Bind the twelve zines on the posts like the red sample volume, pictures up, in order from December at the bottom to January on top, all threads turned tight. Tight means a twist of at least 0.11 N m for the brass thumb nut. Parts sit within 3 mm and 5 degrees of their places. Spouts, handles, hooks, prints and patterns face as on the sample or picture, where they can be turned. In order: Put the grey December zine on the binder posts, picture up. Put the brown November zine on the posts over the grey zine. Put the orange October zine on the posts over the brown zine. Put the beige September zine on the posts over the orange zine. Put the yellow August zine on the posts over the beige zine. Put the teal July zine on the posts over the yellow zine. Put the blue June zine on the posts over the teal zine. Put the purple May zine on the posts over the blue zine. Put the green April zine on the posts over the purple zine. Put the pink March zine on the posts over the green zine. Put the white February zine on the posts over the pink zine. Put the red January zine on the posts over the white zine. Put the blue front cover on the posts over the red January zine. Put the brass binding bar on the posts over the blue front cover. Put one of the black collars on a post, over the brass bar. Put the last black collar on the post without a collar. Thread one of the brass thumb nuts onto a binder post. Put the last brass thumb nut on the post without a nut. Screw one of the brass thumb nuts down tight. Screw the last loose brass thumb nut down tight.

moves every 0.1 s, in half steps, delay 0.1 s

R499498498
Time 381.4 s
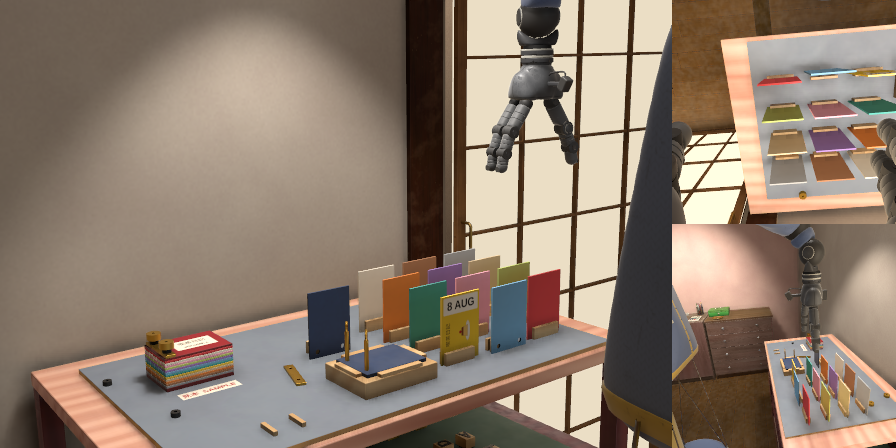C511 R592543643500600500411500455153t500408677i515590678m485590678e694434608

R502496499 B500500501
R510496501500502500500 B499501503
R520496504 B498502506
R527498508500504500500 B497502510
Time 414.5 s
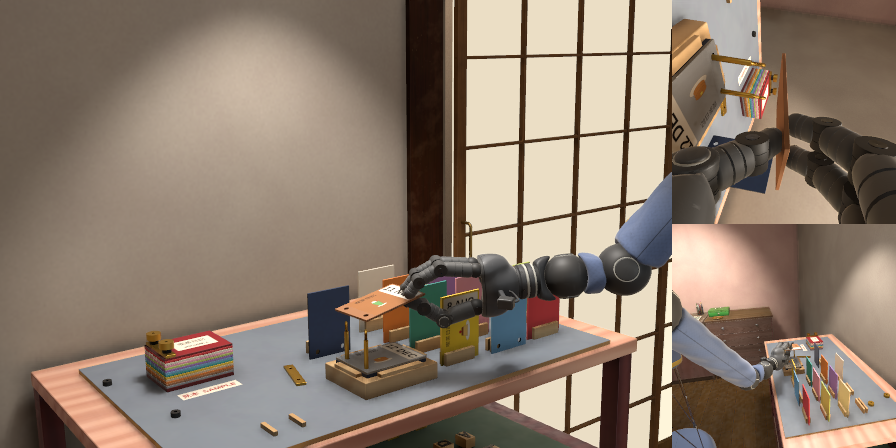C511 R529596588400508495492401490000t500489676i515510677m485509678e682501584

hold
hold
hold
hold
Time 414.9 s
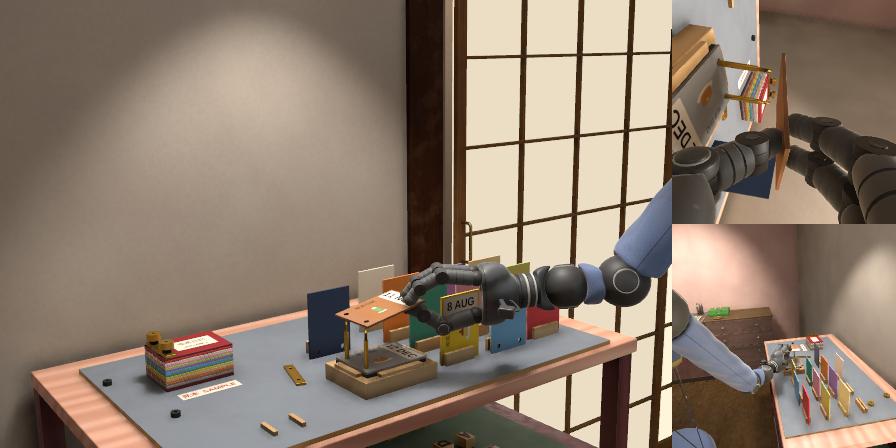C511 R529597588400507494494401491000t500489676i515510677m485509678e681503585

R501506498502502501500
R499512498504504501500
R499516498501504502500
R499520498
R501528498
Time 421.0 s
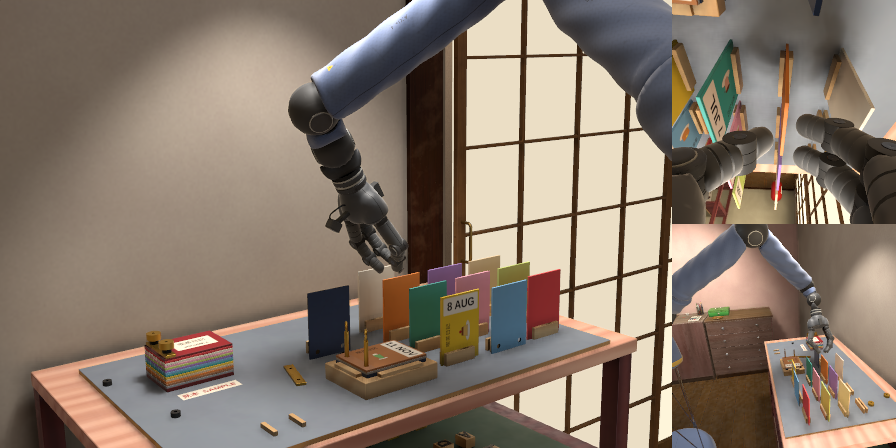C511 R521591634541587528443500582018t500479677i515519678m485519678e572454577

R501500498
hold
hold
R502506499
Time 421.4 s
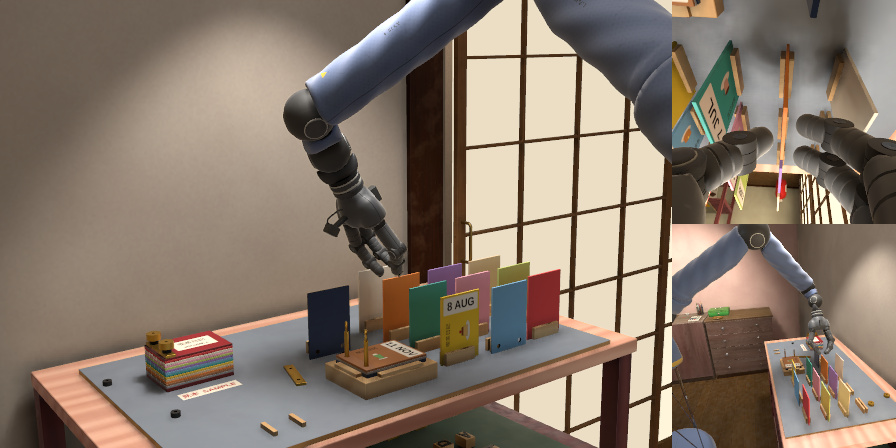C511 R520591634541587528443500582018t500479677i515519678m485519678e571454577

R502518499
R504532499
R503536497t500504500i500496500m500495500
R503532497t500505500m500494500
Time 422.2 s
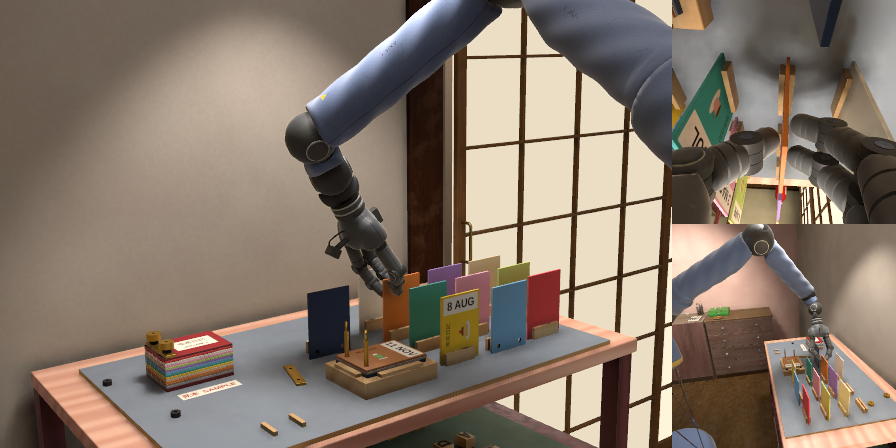C511 R521601634541587528443500582004t500486677i515513678m485512679e569460580

Rt500505500i500495500m500495499
R501496498t500500499i500495500m500499499
R501494498t500509496i500494497m500492496
R501480498t500517491i500489494m500485493
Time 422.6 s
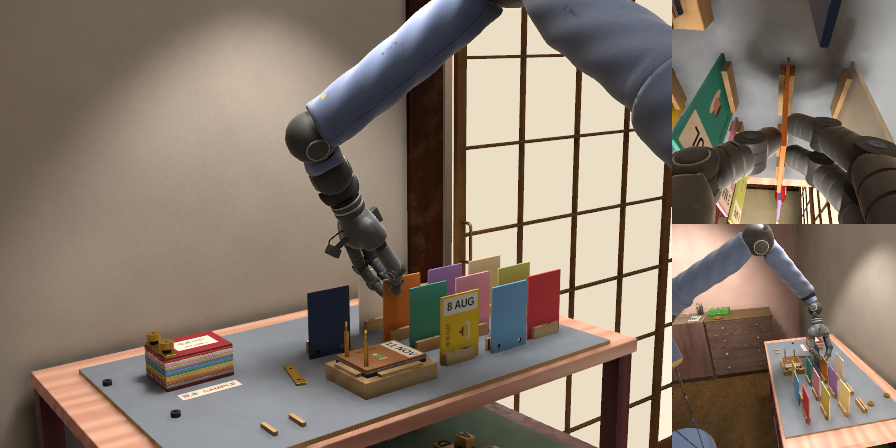C511 R521601634541587528443500582001t500487677i515510678m485510678e569460580

R501460498t500525487i500484492m500481491
R501434496501498502500t500523488e511470484
R503414497
R504398495502496507500
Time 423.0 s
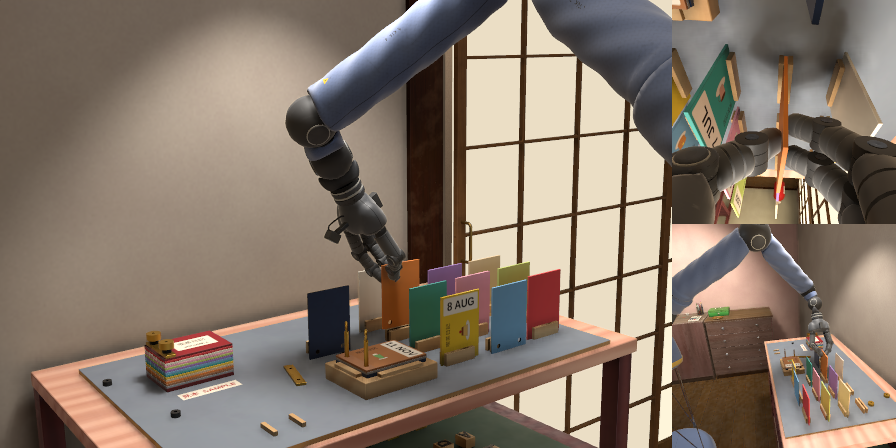C511 R521587634539587529442499581000t500489676i515510677m485509678e573453576

R504390495503492509500
R505388497503490511500
R504390495502488513500e566450480
R504412487503486518500e573444472
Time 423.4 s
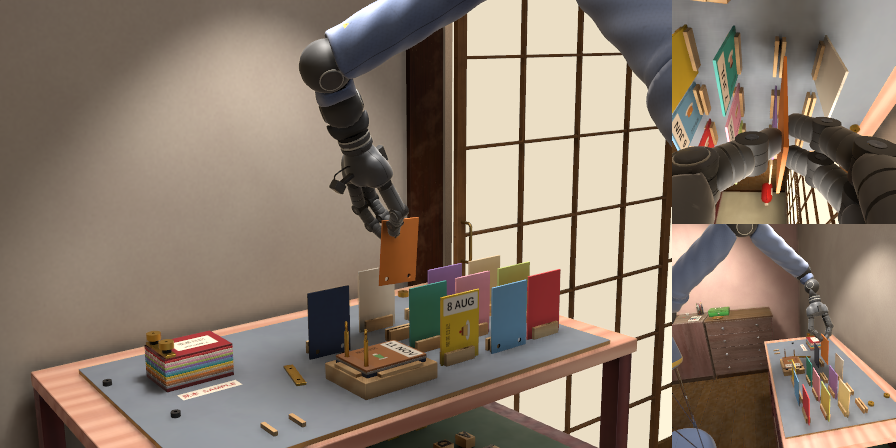C511 R521567634530590533437492577000t500489676i515510677m485509678e589441572

R507436477506482523500e579440465
R510466472507480525500e594464480
R511492470507478527500e608498507
R511512470505478526500e609512514
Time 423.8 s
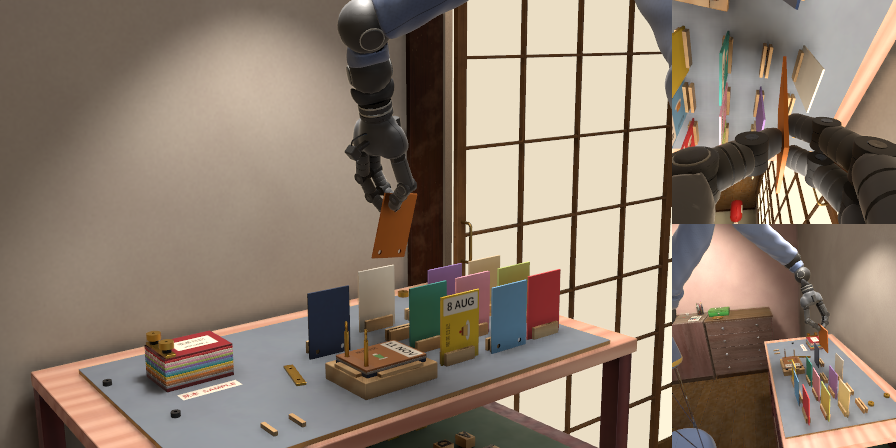C511 R522559629509591540429477567000t500489676i515510678m485509678e609432567

R510518467504478528500e600504501
R508516465506478529500e604512502
R509514463506476529500e609528512
R510516465506476529500e599520503
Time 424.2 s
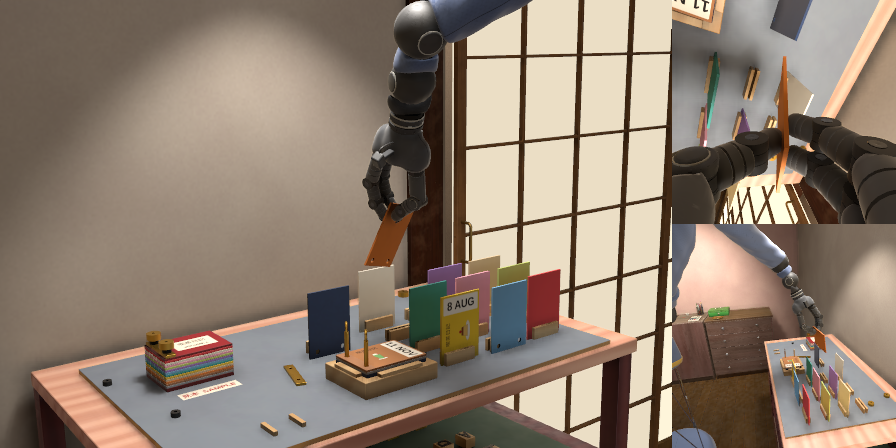C511 R523564622480588544425458551000t500489676i515510678m485509678e631434567

R512518468506478529500e591516496
R512516466506478529500e598534502
R510518465506476529500e609556514
R510518467506476529500e608566516
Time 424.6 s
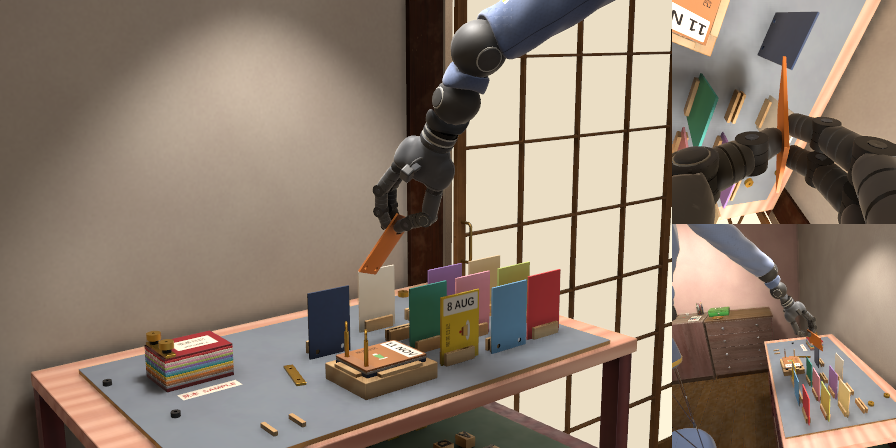C511 R524568616459581543428443539000t500489676i515510678m485509678e651439567

R510520467505476531500e605570512
R510520465505476531500
R510518465505476531500
R510518467507474531500
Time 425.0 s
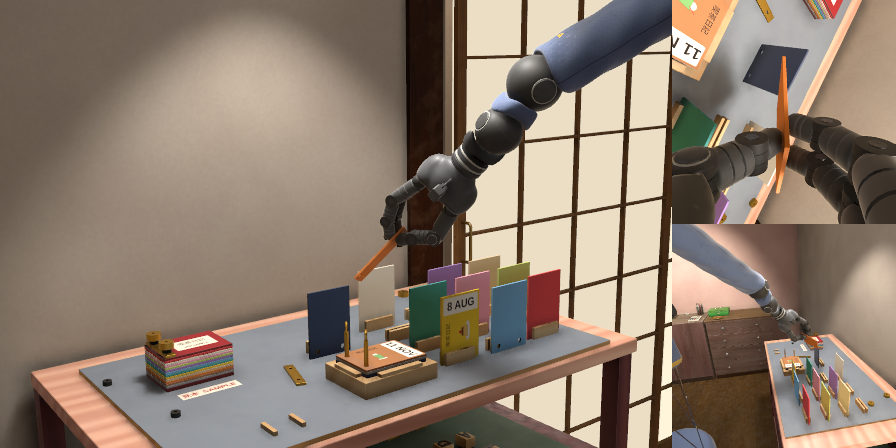C511 R525573608433565536438425522000t500489676i515510678m485509678e671453568

R512520468507474531500
R511522470505476531500
R509522469505476531500
R508522467507474531500e524558518
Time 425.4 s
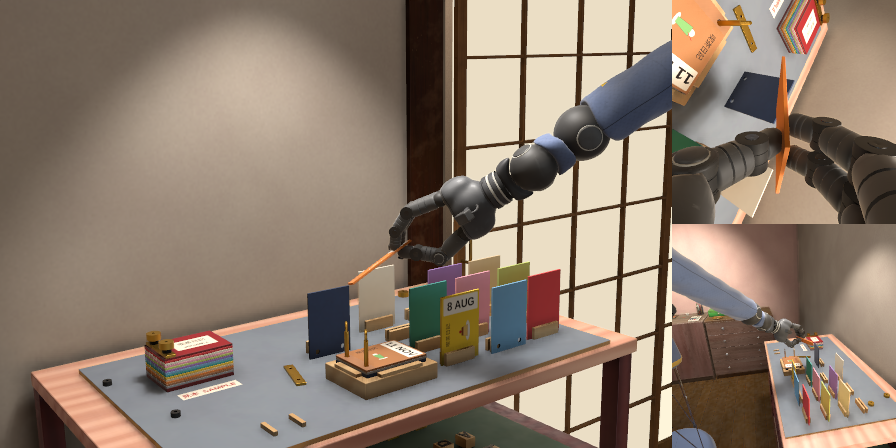C511 R527577603417550526451413510000t500489676i515510678m485509678e685468569

R508522467508474529500e508554521
R507524469508476529500e507564527
R507528469505476531500e500578534
R507536469505476531500t500521489i500483492
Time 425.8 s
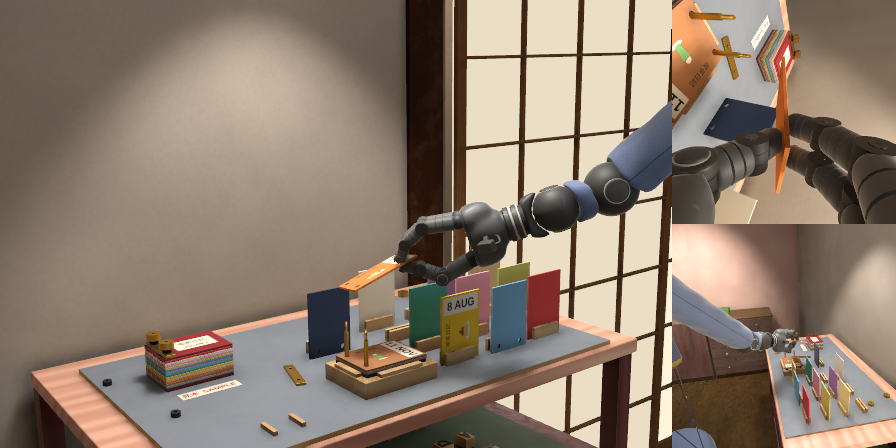C511 R528582596405530513470405499000t500489676i515510678m485509678e687480573

R506552466505474531500
R503564468506476529500
R502560471506482523500
R502546478504488516500
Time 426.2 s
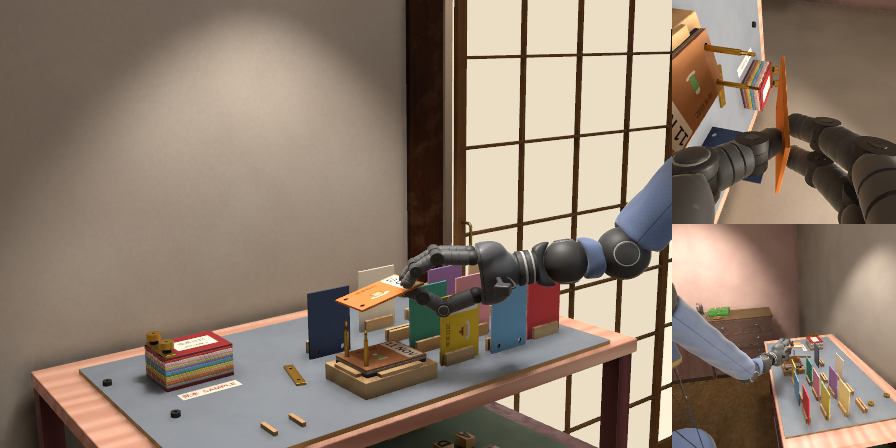C511 R529594589401510498490401491000t500489676i515510678m485509678e680497583

R502522488
R502508494501498502500
hold
hold
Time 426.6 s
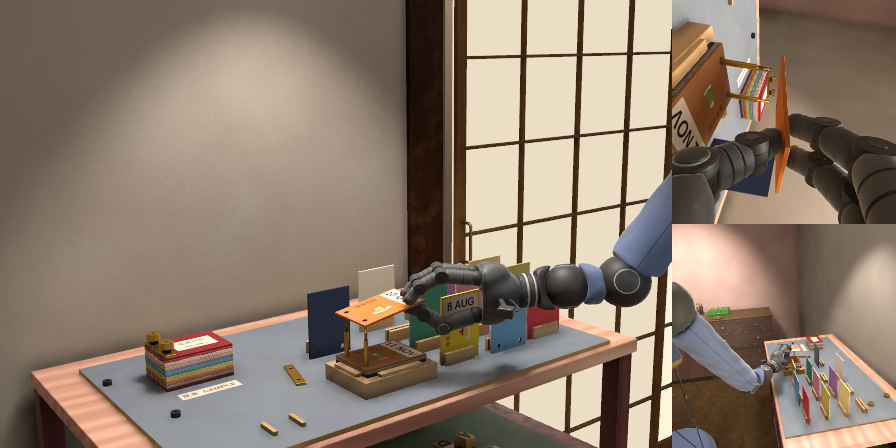C511 R529597588400507495494401490000t500489676i515510678m485509678e677500586

hold
R498506499499496502500
R496514499499492502500
R498520499
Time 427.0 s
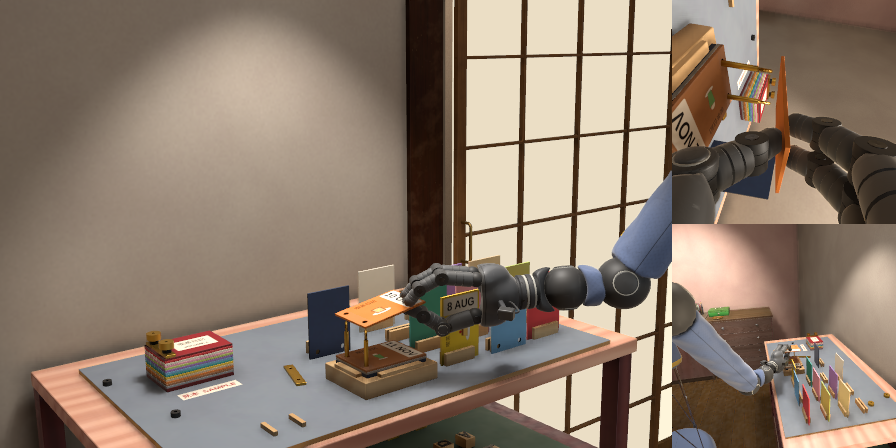C511 R529599588401506492495401490000t500489676i515510678m485509678e676502587

R501520498
R501526496
R499530498
R499528498504500495500
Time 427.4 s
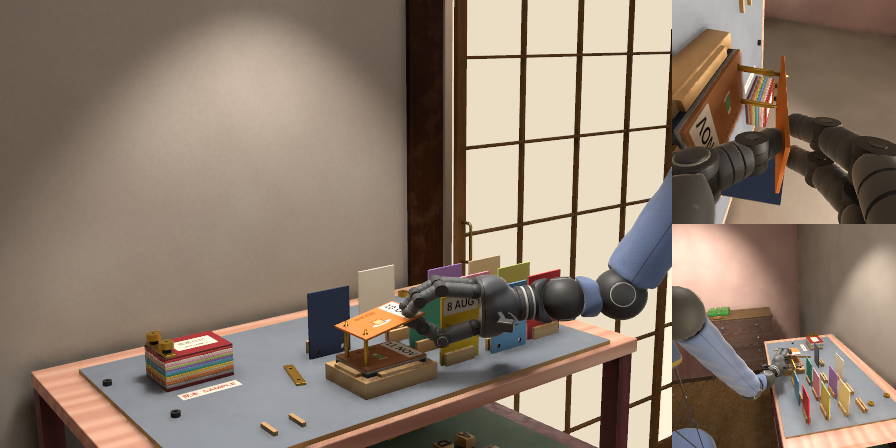C511 R529605588401506492495401490000t500489676i515510678m485509678e672505590

R497522497507500490500
R497514495510500486500
R496510493510500486500
R497504495507500490500
